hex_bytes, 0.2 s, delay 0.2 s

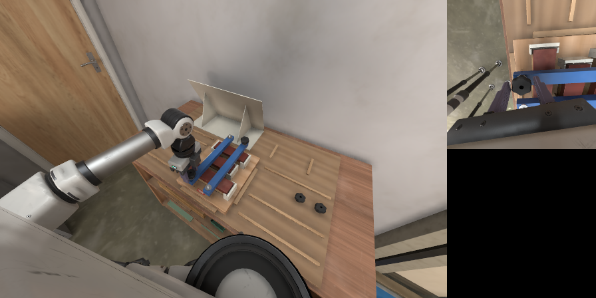R -121 456 314, -1 100 0, 41 1 91, 48. Base. Camera 590, 0 72 69, 100 0 0

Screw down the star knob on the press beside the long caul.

8008008027EE7FA2CF907800800800
